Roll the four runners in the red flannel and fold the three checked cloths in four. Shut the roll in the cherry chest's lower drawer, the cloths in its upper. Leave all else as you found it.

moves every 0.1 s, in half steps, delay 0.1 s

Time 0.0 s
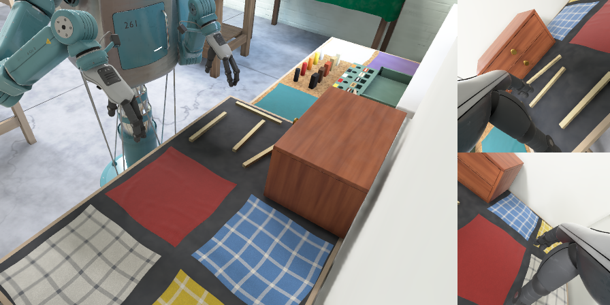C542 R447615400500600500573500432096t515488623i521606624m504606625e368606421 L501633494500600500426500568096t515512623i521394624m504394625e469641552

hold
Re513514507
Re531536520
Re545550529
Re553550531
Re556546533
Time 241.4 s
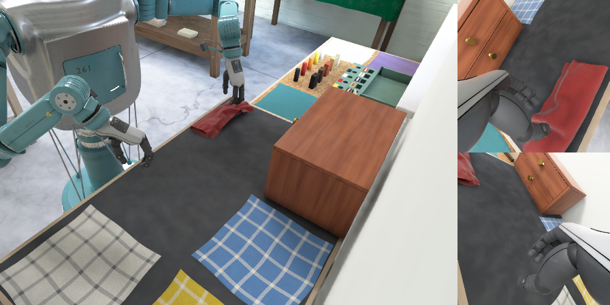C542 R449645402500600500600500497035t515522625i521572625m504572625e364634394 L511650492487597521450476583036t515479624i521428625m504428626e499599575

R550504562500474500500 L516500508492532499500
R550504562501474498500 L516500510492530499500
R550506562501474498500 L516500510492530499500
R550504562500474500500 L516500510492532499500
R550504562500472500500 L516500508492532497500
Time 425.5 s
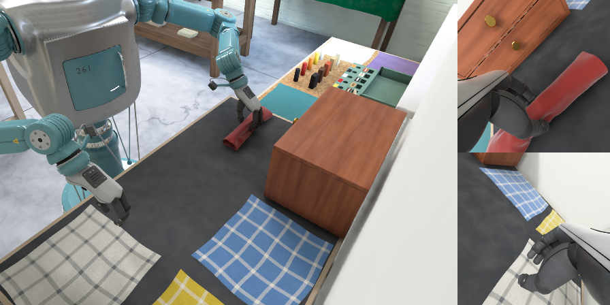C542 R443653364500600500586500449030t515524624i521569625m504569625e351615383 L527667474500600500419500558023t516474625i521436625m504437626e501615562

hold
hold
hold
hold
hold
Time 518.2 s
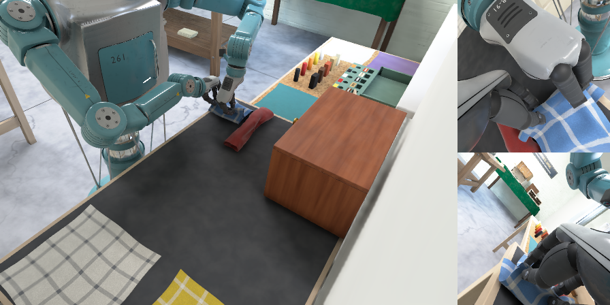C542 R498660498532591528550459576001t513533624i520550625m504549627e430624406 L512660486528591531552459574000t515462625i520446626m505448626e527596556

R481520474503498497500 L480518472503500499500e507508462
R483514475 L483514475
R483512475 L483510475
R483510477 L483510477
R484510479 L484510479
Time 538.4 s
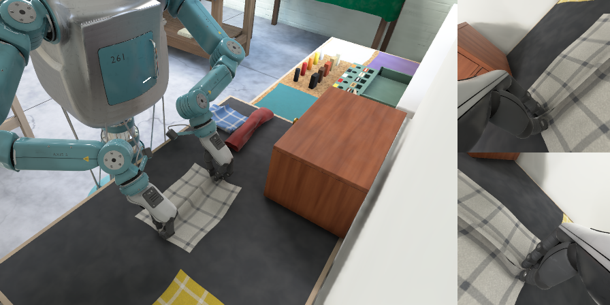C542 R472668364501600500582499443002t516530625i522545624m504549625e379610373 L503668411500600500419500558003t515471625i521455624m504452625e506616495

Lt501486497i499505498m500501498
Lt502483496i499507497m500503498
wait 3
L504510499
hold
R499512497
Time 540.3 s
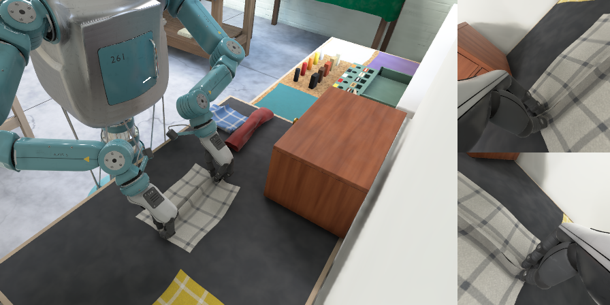C542 R472668364501600500582499443001t516530625i522545624m504549625e379610373 L503668410500600500419500558001t515469625i521454624m504451624e506616495

hold
hold
L504510499
hold
R501512496
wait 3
R499508497 L504506499
R499502497 L504500499
R501492498 L504492501
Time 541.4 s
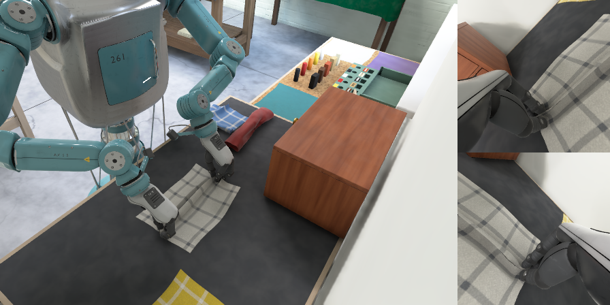C542 R472668364501600500582499443001t516530625i522545624m504549625e379610373 L503668410500600500419500558001t515469625i521453624m504451624e506616495

R501482498 L502482501
R498476499t500517495 L500474500t501485496
R498474499 L500472500m500503499
R501474498 L500474500
R501476498m500496498 L500476500t501485495
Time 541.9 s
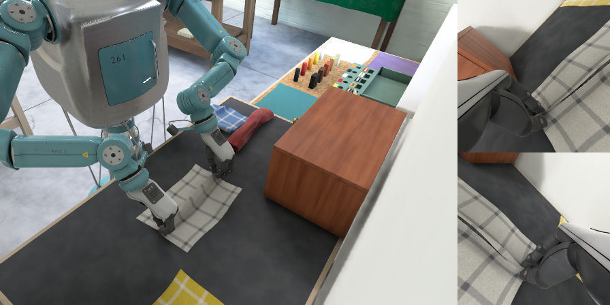C542 R472663364501600500582499443000t516532625i522545624m504547625e379608373 L504663410500600500419500558001t515468625i522453625m504452624e507614495

R500480500 L502482501
R500488500 L502488501
R500494500t501517495
hold
hold
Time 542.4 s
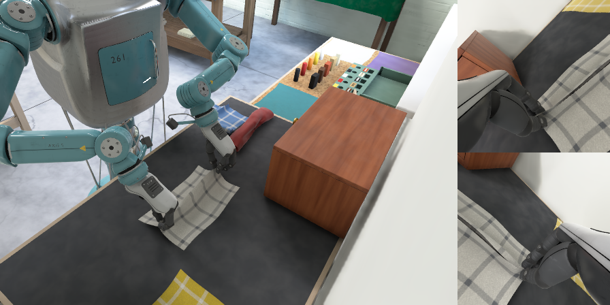C542 R472659364501600500582499443000t516532625i522545624m504546625e379607372 L504659410500600500419500558001t515468625i522453625m504452624e508613494

hold
R501506498 L500504500
R501510498 L500508500
R498516499 L499516502
R497522501 L499522502
R500524500 L500524500
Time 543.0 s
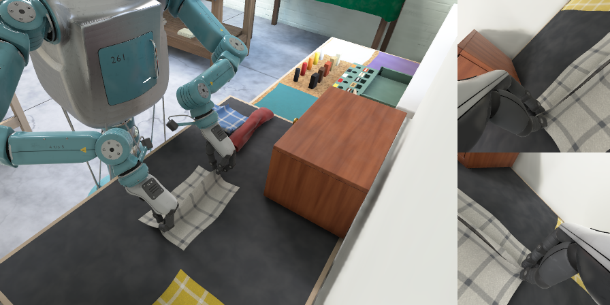C542 R472661363501600500582499443000t516532625i522546624m504547625e379607372 L504661410500600500419500558001t515468624i522453625m504452624e508613494

R500526500 L500524500
R498526499 L500524500
R498522499 L500522500
R501516498 L502518501e500500500
R500514500 L502512501
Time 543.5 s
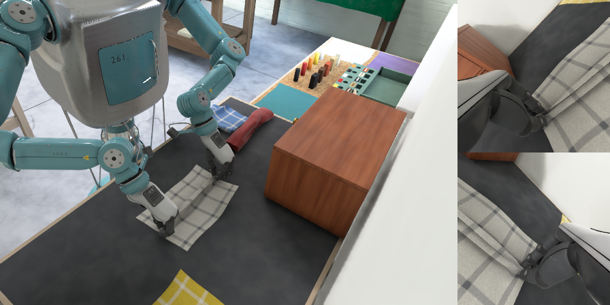C542 R472667363501600500582499443000t516532625i522546624m504547625e379610373 L504667410500600500419500558001t515468624i522453625m504452624e506616495

L502506501
hold
Lm501503498
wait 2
R500500500 L500500500
hold
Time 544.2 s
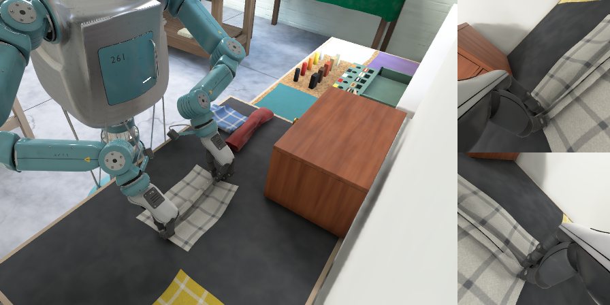C542 R472668364501600500582499443000t516532625i522546624m504546625e379610374 L504668410500600500419500558001t515468624i522453625m505452624e506616495

R501502498
L500502500
R500500500 L500500500
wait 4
R498502499t500511497i498498499m500502500 L500504500t501490497i499503498m499498500
R498504499t500493500i500518504m500520503 L499506502t500507500i500483503m499479503
R496506499t500475500i500539503m500538502 L499506502t500526501i501464503m499467503
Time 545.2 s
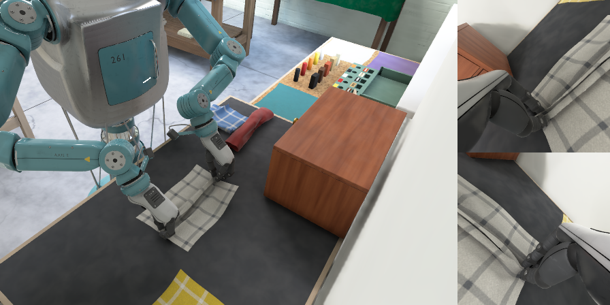C542 R472668364501600500582499443000t515532625i522546624m504547625e379610373 L504667410500600500419500558001t515468624i522452625m505451624e506616495

Rt500469500i500540502m501538500 Lt500532501i500464501m500467501
R500506500t500473499i499532497m501530498 Li499468498
Rt500488499i498525494 Li498475495m500486498
Ri499517494 Lt500503499i499481495
Ri500506498m500504499 L500502500i500495499m500493499
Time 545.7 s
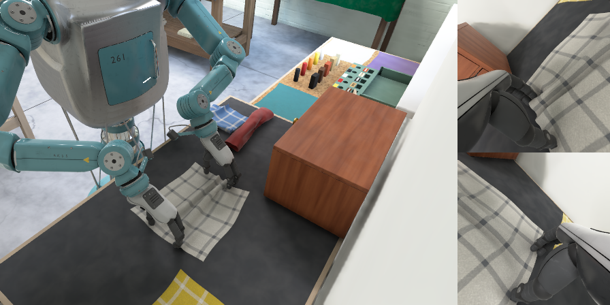C542 R472668363501600499582499443075t515501625i521592625m504592625e379610374 L504668410500600500419500558072t515498625i521408625m504413626e506616495

Ri501496502m500502500 Li501505501
Ri501493503 Li501508503m500499500
R499502502m500498501 Lt499501500m500501500
Ri500497501m500497501 L499500502i500503501
Rt500500499
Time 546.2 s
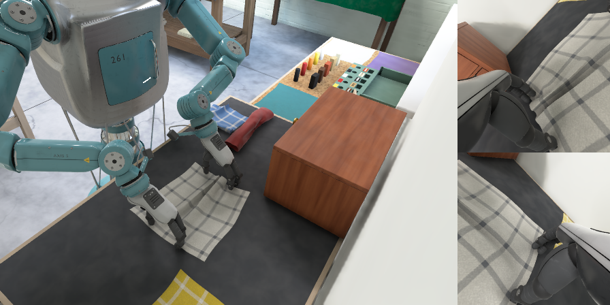C542 R472668363500600500582499443078t515501625i521594625m504595625e379610374 L504668410500600500419500558077t515499624i521406625m504407625e506616495

Rm500497500
hold
Lt500499500
R497502501t500500501 L498502499
hold
hold
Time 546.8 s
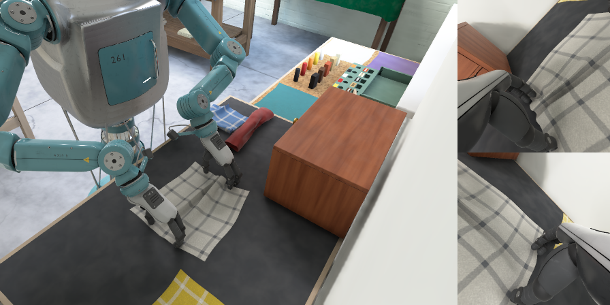C542 R472668364501600499582499443076t515501624i521592626m504592625e379610374 L504668411500600500419500558076t515499624i521407626m504407625e506616495

hold
Lt501500500i500501499
L499502502
hold
Rm499499501
Li500499501
R497504501
Rm499500500 L498502499t500501500
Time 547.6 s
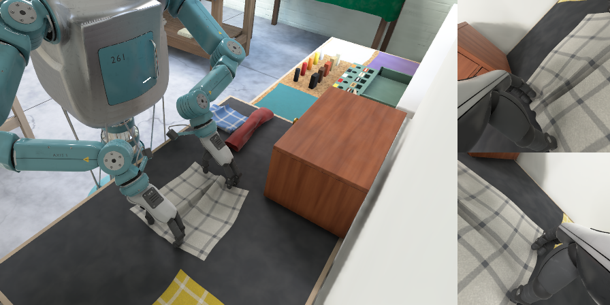C542 R472668364501600499582499443076t515501625i521592626m504592626e379610374 L503668411500600500419500558076t515498624i521408625m504407625e506616495

Rm500500499 Lm501500500
hold
Rt501500499m501500500 L500502500
Li500501500
Lm499500500
hold
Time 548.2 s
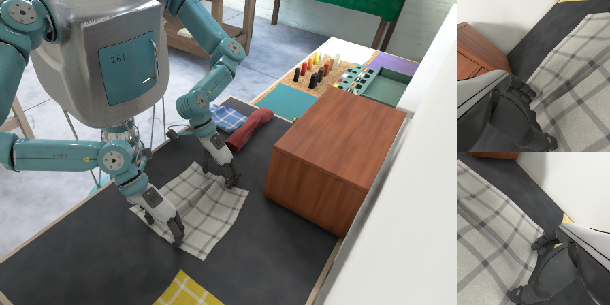C542 R471668364501600499582499443076t515501624i521592626m504592625e378610374 L503668411500600500419500558076t515499624i521407626m505407625e506616495

hold
R500500500t500500501 L500498500
R500496500 L500496500
R500492500 L500490500
R500486500 L500486500
R500488500 L500488500
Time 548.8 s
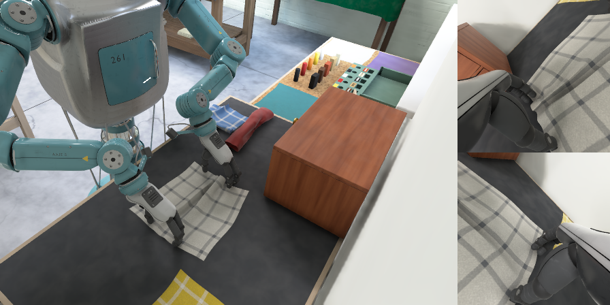C542 R471667364500600500582499443076t515501625i521592626m504592625e378610373 L503667411500600500419500558076t515499624i521408626m504407625e507616495

R500492500 L500492500
R500496500
hold
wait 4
R501500498
hold
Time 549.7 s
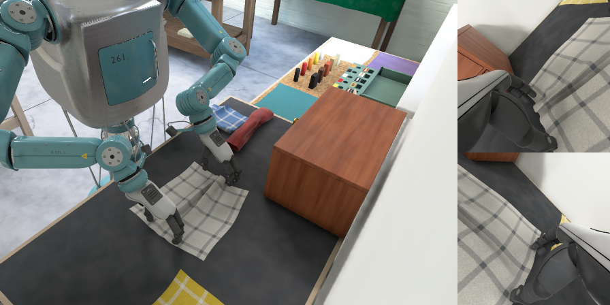C542 R471666364500600500582499443076t515501625i521592626m504592625e378609373 L503665411500600500419500558076t515499624i521408626m504407625e507615495

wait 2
L498500499t500494500i500505500m500506500
Lt500489500i500511500m500511500
L496500499t500497500i500501500m500501500
L494502498t500492500i500504500m500502500
L494504498t500497500i500503500m500504500
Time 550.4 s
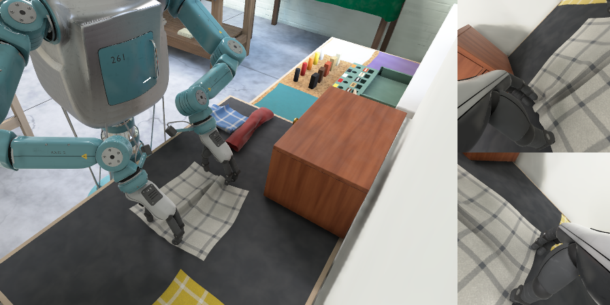C542 R471666364501600500582499443076t515501625i521592626m504592625e378609373 L503665411500600500419500558062t515492624i521415626m504415625e507615495

L496504499t500496500i500504500m500505500
L498506499t500499500i500501500m500501500
L500508500t500493500i500504500m500501500
L500508500t500499500i500501500
L500506500t500494499i500505499m500504499
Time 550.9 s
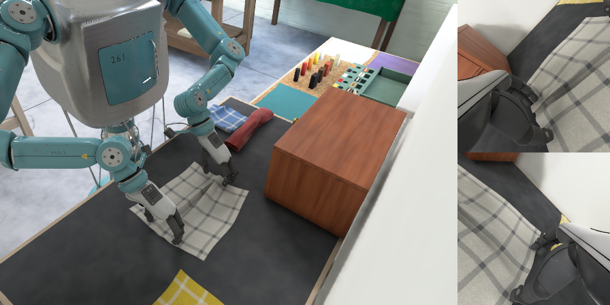C542 R471666364501600500582499443076t515501625i521592626m504592625e378609373 L502667410500600500419500558054t515487625i521418626m504417625e506616495

L500504500t500503500i500499500m500501500
L500504500
hold
hold
hold
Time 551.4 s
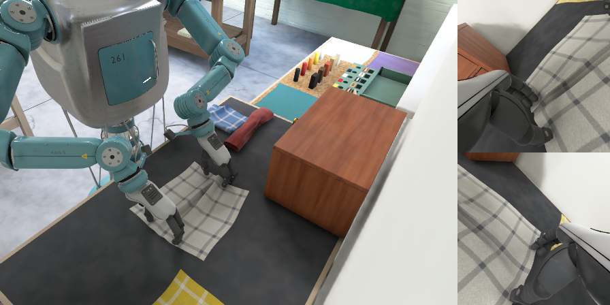C542 R471666364501600500582499443076t515501625i521592626m504592625e378609373 L502668410500600500419500558053t515487624i521419626m504419625e506617495

hold
hold
L503500499
hold
hold
Li500499499
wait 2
L500504500i500500501
L500508500
L500510500
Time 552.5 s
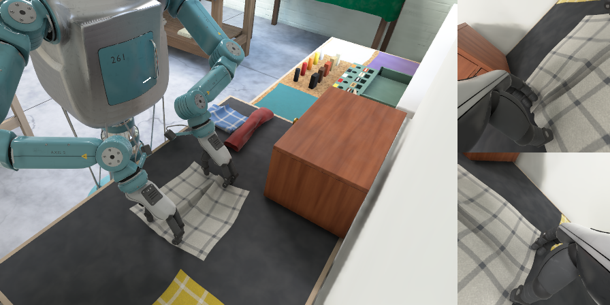C542 R471666364501600500582499443076t515501625i521592626m504592625e378609373 L502668410500600500419500558054t515488624i521418625m504419625e506617495

hold
L499510502
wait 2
Lt501505500i501494500m500494500
Lt501513500i501486499m500488500
Lt501521499i501478498m500483500
Lt501526496i500475496m501479499
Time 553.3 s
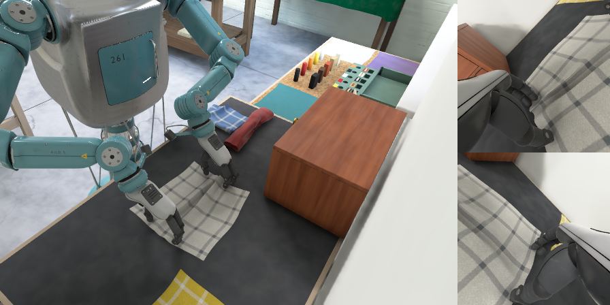C542 R471666364501600500582499443076t515501625i521592626m504592625e378609373 L502668410500600499419501558063t515492625i521413626m504413625e506617495

L499508502t501524494i500486498m501478499
L499506502t501517493i499497500m501481498
Lt500501500i499504501m500489498
Lt499492503i500503501m500496499
L500504500t499491504i500503501m499505501
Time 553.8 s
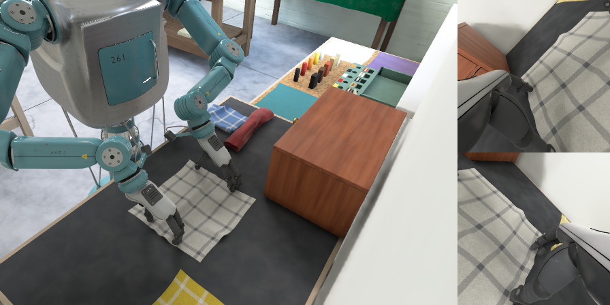C542 R471666364500600500582499443076t515501625i521592626m504592625e378609373 L502669410501600500419501558096t516522619i521392623m505385623e505617495

Lt500494502m499509502
L500506500m500509502
Lt500496501i500502501m500507501
Li500502501m500507502
L497506501t500497501m500507501
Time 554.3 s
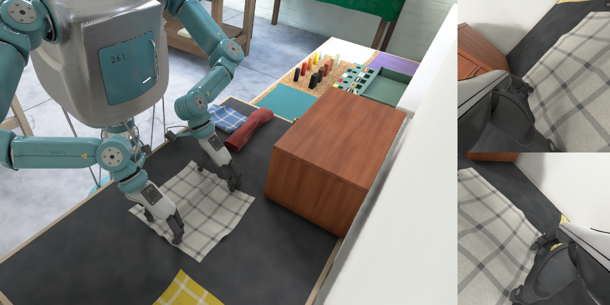C542 R471665364501600500582499443076t515501625i521592626m504592625e378609373 L502669410501600499419501558096t515514622i521394624m504390624e505617495

Lm500507501
Lm500507502
L499506502t501497501
hold
L499506502t501497501
Li500499500
Lt500497501
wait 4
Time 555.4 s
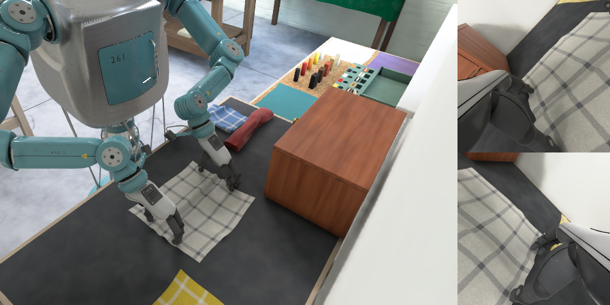C542 R471666364501600500582499443076t515501625i521592626m504592625e378609373 L502668410501600499419501558096t515510624i521396625m504394626e505617495

L499504502t500498500m501505501
L497502501
L499496502
L498492499m500504500
L500488500t500503500m500501500
L500486500t500504499m499497499
L502488501m499496499
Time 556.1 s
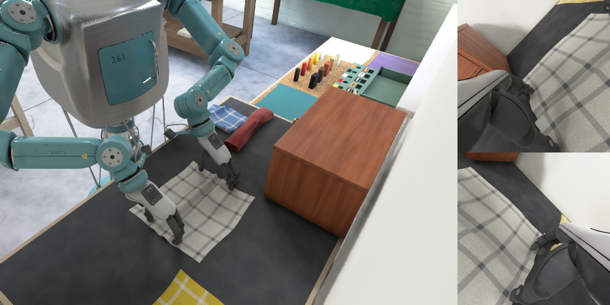C542 R471666364501600500582499443076t515501625i521592626m504592625e378609373 L502667410500600500419500558096t515509624i521396625m505398626e506616495

L501492498m500496499
Lm500498500
hold
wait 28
Lt500498501i500501500
Rt500505500i500495500m500494500 Lt499488502i500506501m500506500
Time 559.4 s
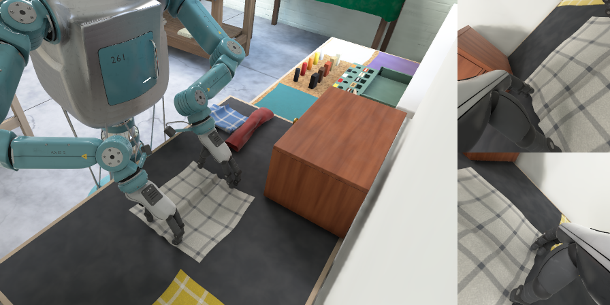C542 R471666364501600500582499443076t515501625i521592626m504592625e378609373 L502665410500600500419500558096t516512623i521396625m504394625e506616495

Rt500511500i500489500m500488500 Lt500482501i500510500m500512500
Rt500511500i500489500m500488500 L503500499t500486501i500507499m500512500
R499500502t500510500i500489500m500489500 Lt500489500i500505498m500512500
Rt500509500i500495500m500495500 L501500496499500497500t500489500i500507499m500512500
Rt500502500i500495500m500496500 L501500496t500487500i500511500m500512500
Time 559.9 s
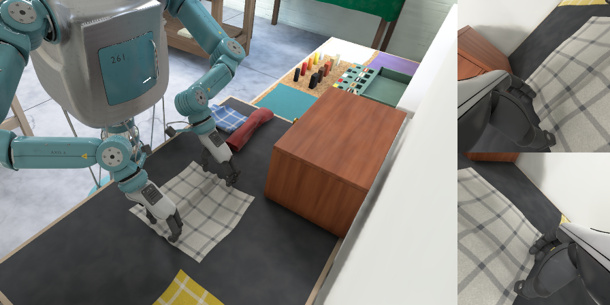C542 R471666364501600500582499443049t516514625i521578626m504577625e378609373 L502665410500600500419500558068t515492625i521409625m504410625e506616494

R498500499t500502500 Li500512500m500512500
L503498499t500498500i500511500m500505500
R500500500499502497500t500507499i500495499m500497499 Lt500498500i500505500m500505500
Rt500501500i500499500m500499500 L503500499500502500500t500500499i501500500m500501500
R499500502t500501500i500501500m500501500 Lt500495499i500502499m500503499
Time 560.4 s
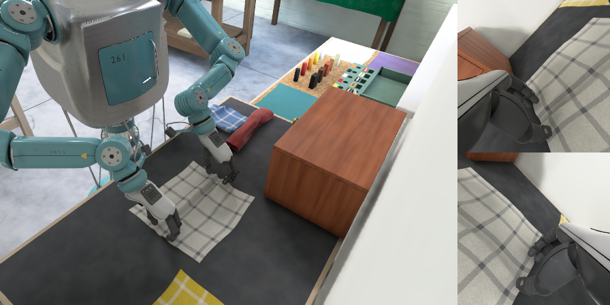C542 R471666364501600499582498442038t516520624i521573625m504574625e378609373 L503665409501600499419501558044t515482625i521424625m504423625e506616494

L503500499t499500500i500501500m500501500
Rm500501500 Lt500496500i500505500m500502500
R498498499 L501500496t500501500i500500501
L501500496498500499500t500501500
hold
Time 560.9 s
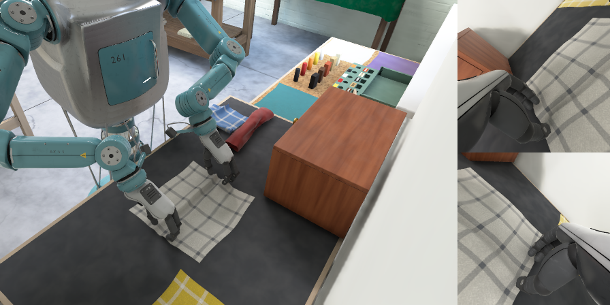C542 R471665364502600499582498442041t515519625i521575625m504575625e377610373 L503665409501600499419502559039t515480624i521426626m504425625e506615494

R499502502 L502502501
L502504501501500498500
R500506500 L503506499
R500508500 L501510498
R500510500 L500512500
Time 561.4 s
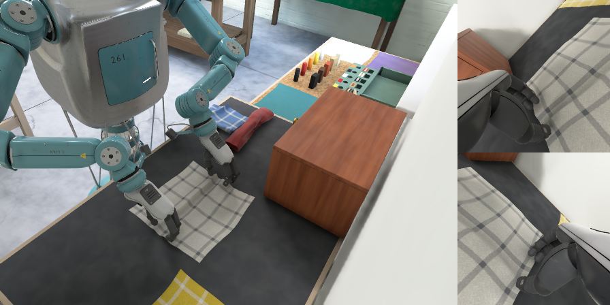C542 R471666364502600499582498442041t516519625i521575625m504575625e377610373 L504666409502600499419503559041t515481624i521425626m504425625e506616494

R500510500 L500512500
R500508500
L500502500
hold
hold
hold
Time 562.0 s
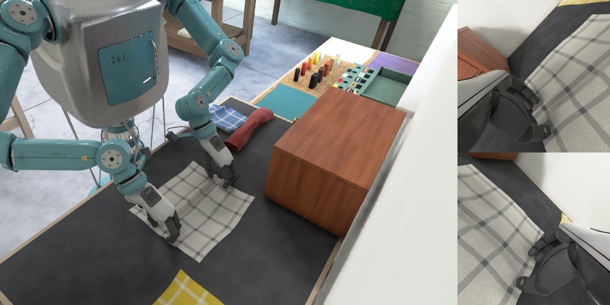C542 R471668364502600499582498442041t516519625i521575625m504575625e377611374 L504668409502600499419503559041t515481624i521425626m504425625e505617494

R500504500 L500504500
R500506500t499499500 L500508500
R500506500 L500508500
R500508500
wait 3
Rt500505500i500495500m500495500 Lt501496500i500507499m500505500
hold
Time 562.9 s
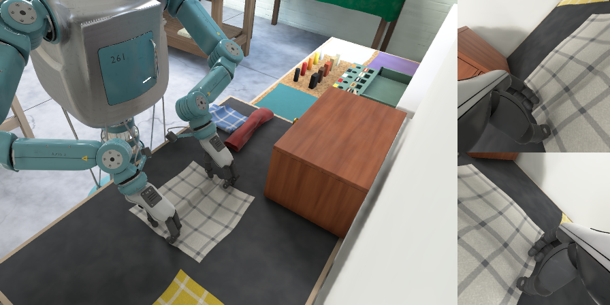C542 R471668364502600499582498442041t515519624i521575625m504575625e377611374 L504668408502600499419502559041t515481624i521425626m504425625e505617494

Ri500495500m500495500 L502508501i500506500m500505500
Rt500505500i500495500m500495500 Lt500496500i500504500m500505500
Ri500495500m500495500 Li500504500m500505500
Rt501505500i500495500m500495500 Li500505500m500505500
Rt501506500i500495500m500495500 Lt501496500i500505500m500505500
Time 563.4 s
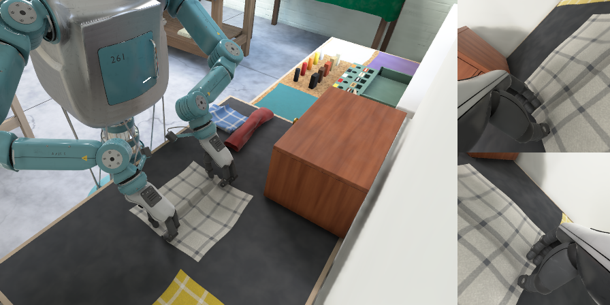C542 R471668365501600499582498442028t515523625i521566625m504566625e377611374 L504668409502600499419502559029t514478624i521435625m504434625e505617494

Ri500495500m500495500 Lt501495500i500505500m500505500
Rt500506500i500494500m500495500 Li500505500m500505500
Rt500506500i500494500m500495500 Lt501495500i500505500m500505500
Rt500507500i500494500m500495500 Lt500495500i500505500m500505500
Rt500507500i500494500m500495500 Lt500495500i500506500m500505500
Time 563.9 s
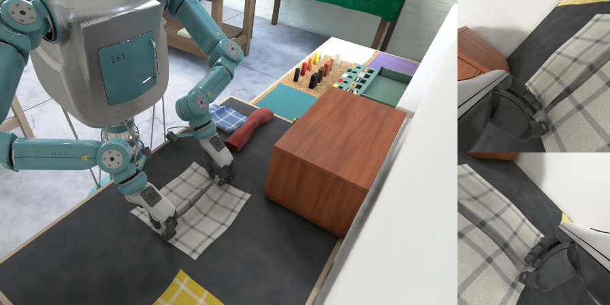C542 R471668365502600499582498442014t515529625i521558626m504558625e377611374 L504668409502600499419502559018t515475624i521442626m504442625e505617494

Rt500507500i500494500m500495500 Lt500494500i500506500m500505500
Rt500508499i500494499m500495500 Lt501494500i500507499m500506500
Rt501508499i500493498m500495500 Lt501494500i500507499m500506500
Rt501508499m500495500 Lt501494500i500506499m500505500
Rt501503499i500496499 Lt501494500m500505500
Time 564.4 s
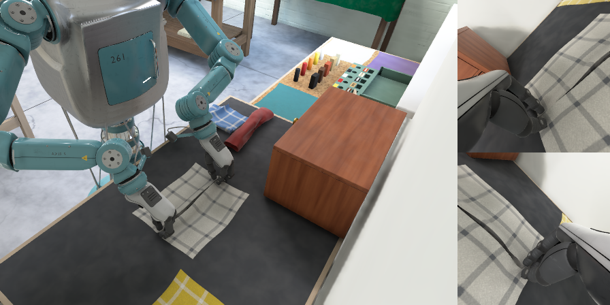C542 R471668364502600499582498442001t514535625i522551626m504552626e377611374 L504668408502600499419503559004t515469625i521449626m504450626e505617494

Rt501509497i499495498m500497498 Lt501494499m500502499
Rt501515495i498491497m500495497 Lt501488497i499507498m500504498
Rt502519494i498490496m500495497 Lt502482495i499510496m500506497
hold
R499508497 L502510501
Lt501482495m501506497
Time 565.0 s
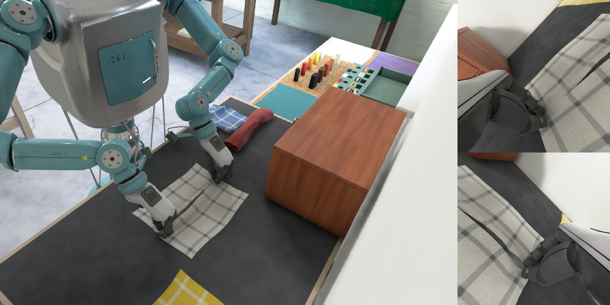C542 R471668365502600499582498442000t514536625i521550626m504550626e377611374 L504668408502600498419503559000t515467625i522452625m504452626e505617494

hold
R501508496 L503510499
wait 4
R501508496 L504510499
hold
hold
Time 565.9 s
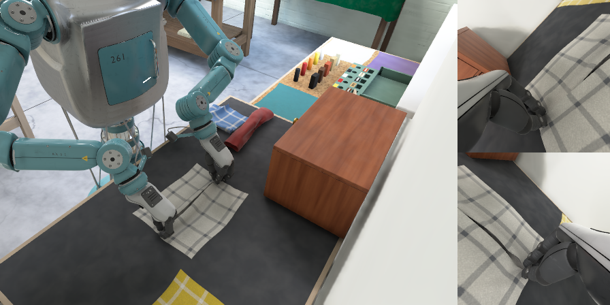C542 R471668364502600499582498442000t514536625i520550626m504550626e378611374 L504668408502600498419503559000t515467625i522453625m504452626e505617494

hold
R501508498
L504510499
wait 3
R501504498 L502506501
R501498498 L502502501
R501490498 L502492501t501482494
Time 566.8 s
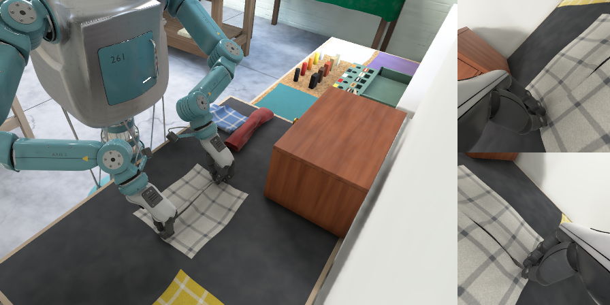C542 R472668364502600499582498442000t514536625i520550626m504550626e378611374 L504668408502600499419503559000t515467625i522453625m504452626e505616494

R500480500 L502482501
R500474500 L502474501
R501472498 L500472500
R501474498 L500474500
R500476500 L500476500
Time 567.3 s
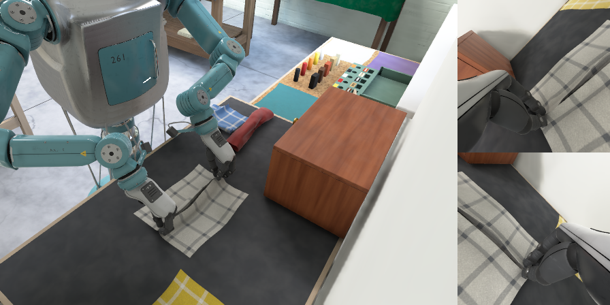C542 R472663364502600499582498442000t514536625i520551626m504550626e378609373 L505663408502600499419503559000t515467625i522453625m504452626e506615494

R500482500 L500482500
R500488500 L500488500
R500494500 L500494500
hold
hold
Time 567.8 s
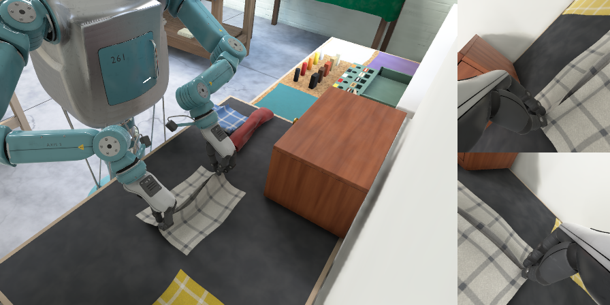C542 R472658364502600499582498442000t514536625i520551626m504550626e377607372 L505659408502600499419503559000t515467625i522453625m504452626e507613493

R500500500
L500500500
R501492498498500499500 L503494499
R503484499 L503484499
R505472498499500497500 L505470498498502499500
R508462494 L508460496
R511454493499500497500 L510456495499500497500e512474496
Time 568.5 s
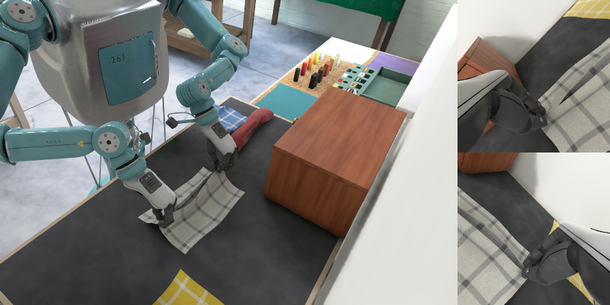C542 R472655364503600498582497442000t514536625i520551626m504550626e378606372 L505655408503600498419503559000t515467625i522453625m504452626e508612493

R513454494497500497500 L511454493497500497500
R518460491495500496500 L518458491497500497500
R526464488496500494500 L523464489496500494500
R531468483496500492500 L530470487494500492500
R534472482494498492500 L533472486494500492500
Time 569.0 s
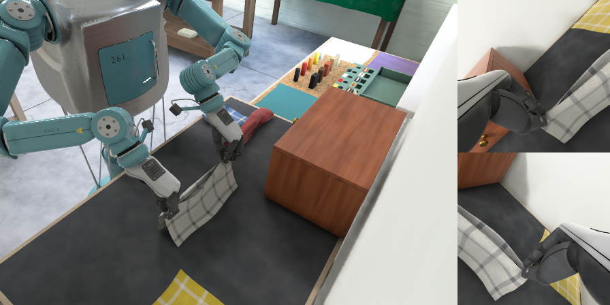C542 R477644361506600495582492443000t514536625i520551626m504550626e381604371 L509644405506600495420507559000t515467625i522453625m504452626e510606492

R534474482493498491500 L533474484494500492500
R531476483493498491500e520492498 L531476485494500492500
R524482487 L523482489496500494500
R516488491498500495500 L515488493495500496500
R508494494 L508494496
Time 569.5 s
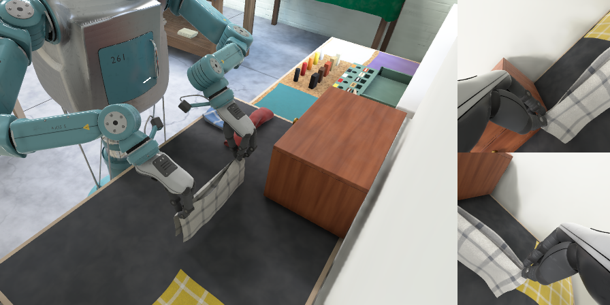C542 R485637357513599491582484444000t514536625i520551626m504550626e386602370 L517637402513599491421516559000t515467625i523453625m504452626e511602491

hold
R500500500
hold
hold
hold
